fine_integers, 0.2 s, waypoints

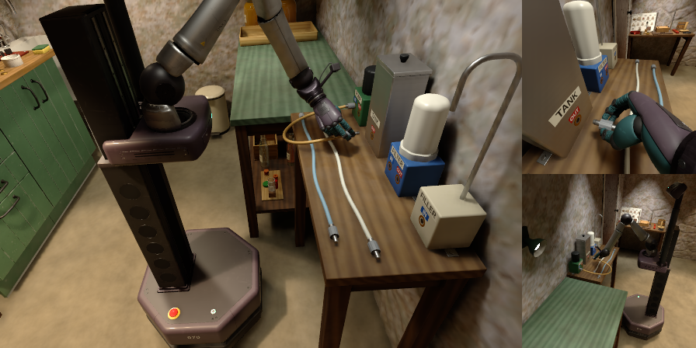R 596 74 865, 64 1 -77, 1 -100 0, 14, tips 15 33 124, 23 61 125, 6 63 125, -10 42 56, -22 42 51. Base. Camera 333 -790 1402, -3 78 -62, 100 -2 -7
59583,7389,86484,-29507,-62,-10647,1442,1507,3253,12380,2340,6102,12490,575,6288,12528,-988,4216,5595,-2189,4156,5076,0,0,0

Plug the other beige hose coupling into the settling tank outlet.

62004,7438,85283,-29471,-109,-10620,7,1740,5632,11417,2171,5002,12130,528,5071,11972,-997,4231,5572,-2115,4079,5149,-3,3,-1
